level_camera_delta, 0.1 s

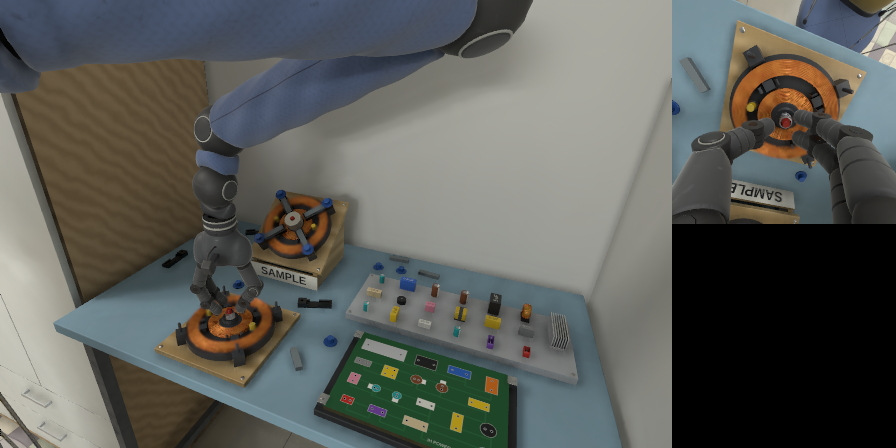R -214 498 646, -2 100 5, -99 -3 14, 23, tips 0 -24 176, 15 22 178, -15 22 177. Base. Camera 583, 1 44 90, 100 -1 0

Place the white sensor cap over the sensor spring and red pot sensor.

R501489501500500500501t500500500i500500500m500500500 B500500500
